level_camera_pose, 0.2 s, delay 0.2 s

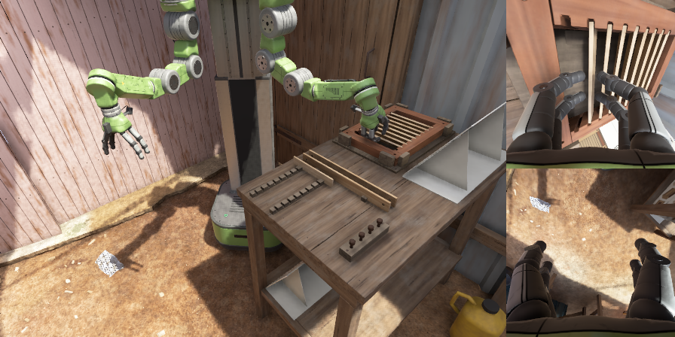R -501 582 948, 0 100 0, 96 0 -29, 126, tips 18 -74 147, 18 74 147, -18 74 147, -18 -74 147. L 450 660 1091, 40 87 31, 70 -50 51, 16, tips 18 16 146, 18 -16 146, -18 -15 146, -18 16 147. Base. Camera 722, -4 59 81, 100 7 0
R375646487500600500596500471126t500500500i500500500m500500500r500500500 L613665523540587531570450551016t500500500i500500500m500500500r500500500 B500500500

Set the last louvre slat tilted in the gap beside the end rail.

L602655516538587530571451551016
